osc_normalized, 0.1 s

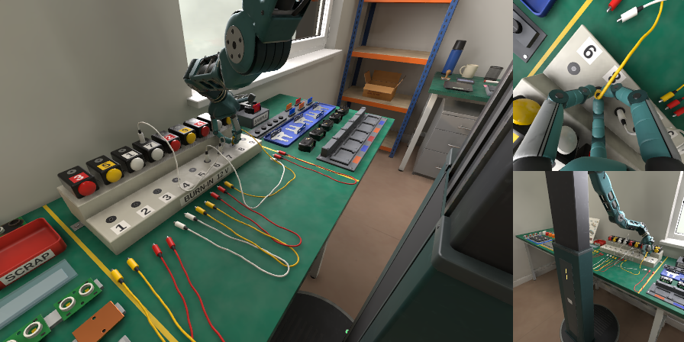R 471 -221 72, -14 -15 -98, -29 95 -10, 11, tips 0 -14 152, 12 7 152, -12 7 151. Base. Camera -12 304 442, 48 -66 -58, -80 -60 2

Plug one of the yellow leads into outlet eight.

[0.002, 0.002, 0.001, 0.039, -0.045, 0.000, 1.00, 0.000, 0.000, 0.000, 0.000, 0.000, 0.000, 0.000, 0.000, 0.000, 0.000, 0.000, 0.000]
